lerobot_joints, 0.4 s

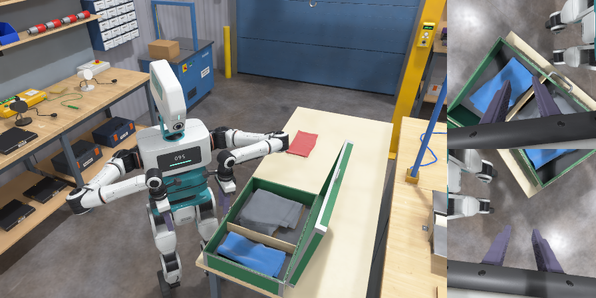R joints 97 41 -77 118 -76 98 -10, 367 -122 272, 0 9 -100, 100 0 0, 43. L joints 105 42 -86 118 -72 92 -12, 367 124 272, 0 -9 -100, -100 0 0, 43. Torso joints 398. Base. Camera 1374 -212 1319, -78 27 -57, 35 93 -4
{"right_j1.pos": 97.1, "right_j2.pos": 40.6, "right_j3.pos": -76.7, "right_j4.pos": 118.2, "right_j5.pos": -75.6, "right_j6.pos": 98.1, "right_j7.pos": -10.0, "right_grip.pos": 34, "left_j1.pos": 105.2, "left_j2.pos": 41.9, "left_j3.pos": -85.7, "left_j4.pos": 118.3, "left_j5.pos": -72.0, "left_j6.pos": 92.1, "left_j7.pos": -12.1, "left_grip.pos": 34, "t1.pos": 397.6, "forward.pos": 0.0, "left.pos": 0.0, "turn_left.pos": 0.0}

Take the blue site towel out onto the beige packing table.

{"right_j1.pos": 97.1, "right_j2.pos": 41.0, "right_j3.pos": -76.6, "right_j4.pos": 118.6, "right_j5.pos": -75.6, "right_j6.pos": 98.0, "right_j7.pos": -10.0, "right_grip.pos": 34, "left_j1.pos": 105.2, "left_j2.pos": 41.6, "left_j3.pos": -85.8, "left_j4.pos": 118.3, "left_j5.pos": -72.0, "left_j6.pos": 92.1, "left_j7.pos": -11.9, "left_grip.pos": 34, "t1.pos": 397.6, "forward.pos": 24.8, "left.pos": 1.8, "turn_left.pos": 6.7}
